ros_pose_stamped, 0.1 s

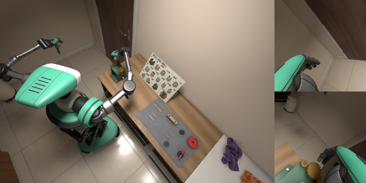R 562 -4 208, -1 0 -100, 10 99 0, 59, tips 14 10 124, 24 83 126, 6 84 125, -10 40 66, -22 39 60. L 384 485 258, 18 11 -98, -85 -48 -21, 96, tips 15 12 123, 21 -106 124, 4 -106 125, -13 -107 122, -28 -104 102. Base. Camera -92 -537 1187, 43 17 -88, 50 -86 7
right_pose: {position: {x: 0.5619, y: -0.0040, z: 0.2082}, orientation: {x: -0.051, y: -0.999, z: 0.002, w: 0.003}}
right_gripper: {position: 0.0589}
right_thumb: {thumb_x: 0.0144, thumb_y: 0.0098, thumb_z: 0.1239}
right_index: {index_x: 0.0236, index_y: 0.0831, index_z: 0.1259}
right_middle: {middle_x: 0.0059, middle_y: 0.0843, middle_z: 0.1248}
right_ring: {ring_x: -0.0096, ring_y: 0.0402, ring_z: 0.0659}
right_little: {little_x: -0.0217, little_y: 0.0391, little_z: 0.0595}
left_pose: {position: {x: 0.3840, y: 0.4848, z: 0.2578}, orientation: {x: -0.859, y: 0.501, z: -0.050, w: 0.093}}
left_gripper: {position: 0.0960}
left_thumb: {thumb_x: 0.0151, thumb_y: 0.0120, thumb_z: 0.1231}
left_index: {index_x: 0.0211, index_y: -0.1057, index_z: 0.1242}
left_middle: {middle_x: 0.0040, middle_y: -0.1062, middle_z: 0.1253}
left_ring: {ring_x: -0.0125, ring_y: -0.1069, ring_z: 0.1215}
left_little: {little_x: -0.0281, little_y: -0.1044, little_z: 0.1022}
base: {forward: 0.0000, left: 0.0000, turn_left: 0.000}

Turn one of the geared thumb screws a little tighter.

right_pose: {position: {x: 0.5660, y: 0.0076, z: 0.1868}, orientation: {x: 0.058, y: -0.998, z: -0.001, w: -0.002}}
right_thumb: {thumb_x: 0.0145, thumb_y: 0.0098, thumb_z: 0.1239}
right_index: {index_x: 0.0231, index_y: 0.0835, index_z: 0.1259}
right_middle: {middle_x: 0.0059, middle_y: 0.0841, middle_z: 0.1247}
right_ring: {ring_x: -0.0096, ring_y: 0.0402, ring_z: 0.0654}
right_little: {little_x: -0.0215, little_y: 0.0391, little_z: 0.0596}
left_pose: {position: {x: 0.3839, y: 0.4851, z: 0.2578}, orientation: {x: -0.859, y: 0.501, z: -0.050, w: 0.092}}
base: {forward: 0.0000, left: 0.0001, turn_left: 0.001}
